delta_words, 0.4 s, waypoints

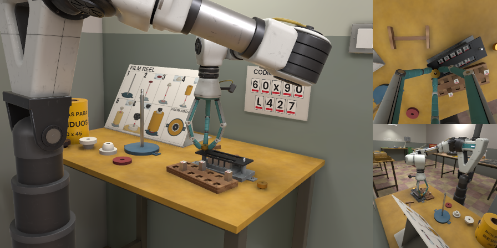R 66 296 1008, 0 100 3, -13 3 -99, 21, tips 0 -15 199, 15 9 199, -16 10 199. Base. Camera 1162, 1 23 97, 100 -3 0

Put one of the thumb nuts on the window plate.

R near 2 cw 62 close 15t499507498i492496497m511492496 B500500500
